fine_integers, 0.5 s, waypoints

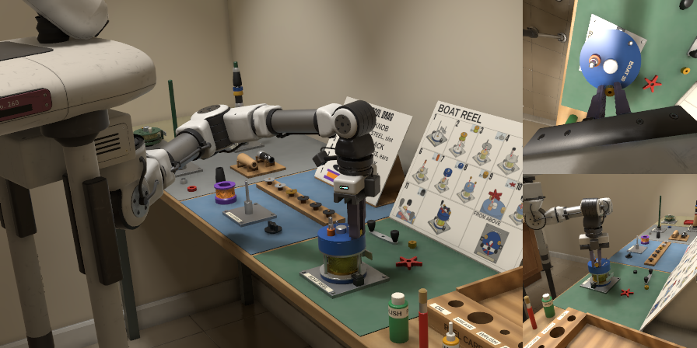R 644 -215 118, -1 2 -100, 94 35 0, 16. Camera -443 -1269 744, 60 74 -31, 76 -65 -8
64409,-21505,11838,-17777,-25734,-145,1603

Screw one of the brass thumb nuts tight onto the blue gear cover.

64412,-21517,11837,-17992,-25560,-139,3102
